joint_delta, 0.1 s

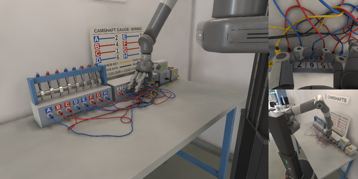R joints 73 65 28 99 -58 32 -82, 418 -398 902, 7 4 -100, 51 86 7, 0, tips 0 -15 158, 30 110 169, 0 9 160, -30 110 169. Torso joints 986. Base. Camera 226 648 1255, 23 -92 -33, -97 -23 -4

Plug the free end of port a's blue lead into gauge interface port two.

R499503504492501505492507t500496500i500501499m500504500r500500499 B500500500
